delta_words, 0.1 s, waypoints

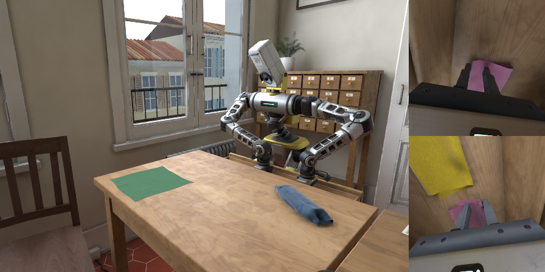R 320 591 1280, 9 99 8, 74 -12 67, 28. L 484 591 1108, 9 99 8, -73 12 -67, 28. Base. Camera 1210, 0 24 97, 100 1 0

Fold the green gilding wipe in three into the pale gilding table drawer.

R right 1 up 2 away 1 tipaway 0 L right 1 up 2 away 1 tipaway 0 B500500500
